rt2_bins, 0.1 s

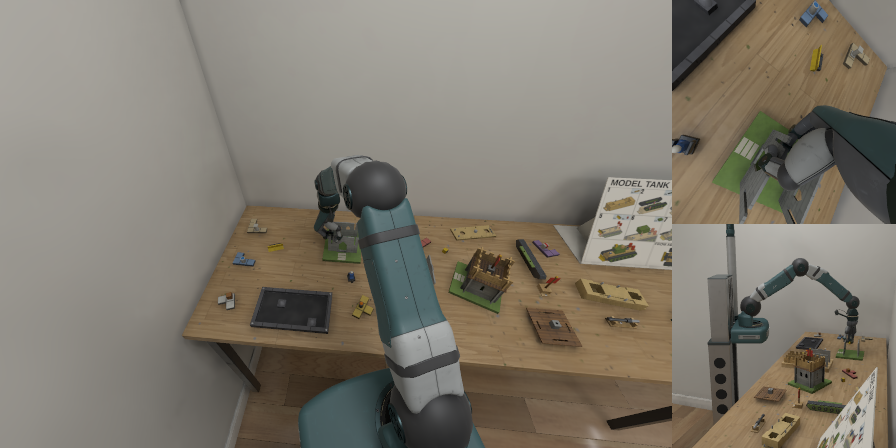R 612 7 862, -24 -53 -81, 40 71 -58, 0, tips 35 35 107, 20 36 106, 6 43 74. Base. Camera 19 154 1552, 68 -17 -71, -24 -97 0

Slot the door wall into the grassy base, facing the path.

0 128 128 127 128 128 128 255 128 128 128 128 128 128 128 128 128 128 128 128
